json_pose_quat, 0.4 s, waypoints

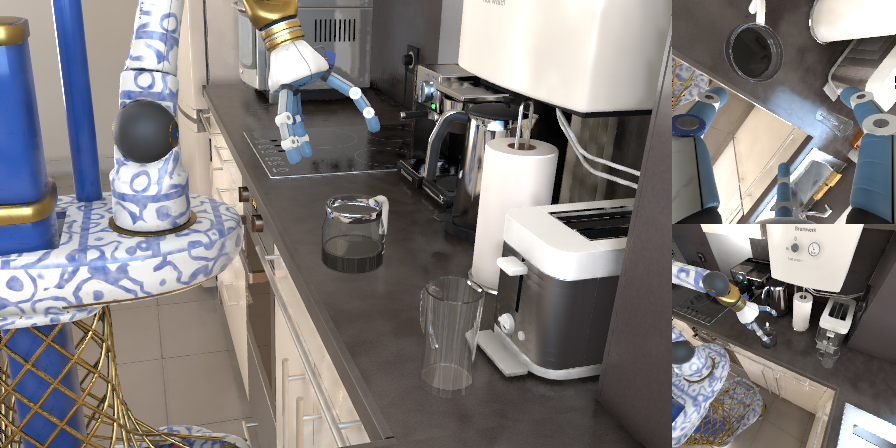R 311 -286 222, 30 -33 -89, 14 -91 38, 136, tips 0 -76 147, 66 38 146, -66 38 146. Camera 54 -1245 495, 26 89 -38, 96 -27 2
{"arm": {"position": [0.311, -0.286, 0.222], "rotation": [0.183, 0.968, 0.100, 0.138], "gripper": 0.136, "thumb": [0.000, -0.076, 0.147], "index": [0.066, 0.038, 0.146], "middle": [-0.066, 0.038, 0.146]}}

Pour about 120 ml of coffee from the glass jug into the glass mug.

{"arm": {"position": [0.370, -0.252, 0.187], "rotation": [0.164, 0.976, 0.140, 0.034], "gripper": 0.137, "index": [0.066, 0.038, 0.147], "middle": [-0.066, 0.038, 0.147]}}
